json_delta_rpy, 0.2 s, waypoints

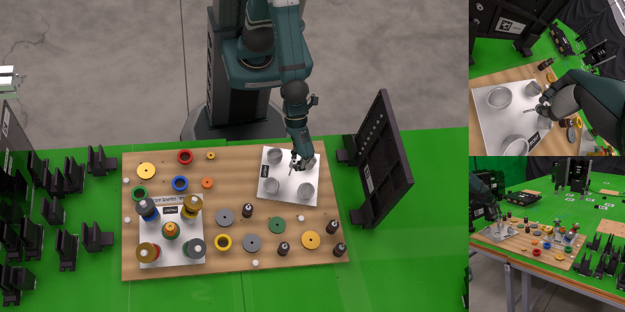R 520 10 117, 4 -13 -99, 98 17 1, 8, tips 14 32 124, 21 52 124, 4 60 125. Base. Camera 1157 -405 1448, -46 15 -88, 22 97 6

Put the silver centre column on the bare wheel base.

{"arm": {"position": {"x": 0.0, "y": 0.1, "z": -10.1}, "grip": 0.00, "thumb": {"thumb_x": -1.4, "thumb_y": 5.6, "thumb_z": -1.0}, "index": {"index_x": -0.1, "index_y": 0.0, "index_z": 0.0}, "middle": {"middle_x": 0.5, "middle_y": -6.0, "middle_z": -2.7}}}
